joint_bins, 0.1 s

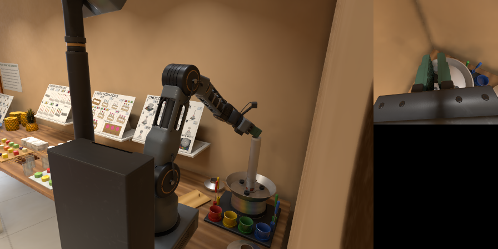R joints 11 14 110 -82 42 -72, 545 -221 414, 44 -76 -49, -87 -50 0, 10. Torso joints 580. Base. Camera -481 -359 727, 86 42 -28, 44 -90 4

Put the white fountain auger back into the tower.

128 128 128 128 127 129 0 128 128 128 128
